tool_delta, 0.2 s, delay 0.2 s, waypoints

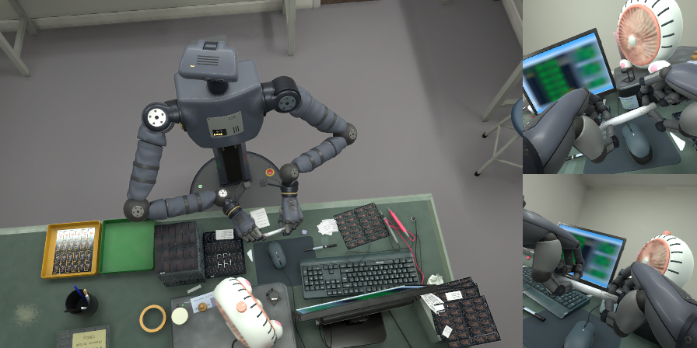R -37 1630 530, 64 62 -45, 22 -71 -67, 1, tips 18 34 106, 19 56 108, 7 45 63, -10 42 57, -22 41 52. L 30 1632 556, -23 86 -45, -31 38 87, 2, tips 18 -34 106, 19 -57 108, 7 -45 63, -10 -43 56, -22 -42 51. Base. Camera 2531, -3 90 44, 100 3 0

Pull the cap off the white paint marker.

R500500500501500501499t500507497i501493496m500500500r500502499l500500500 L503499501500510500498t501496498i500503498m500500501r500500501l500500500 B500500500
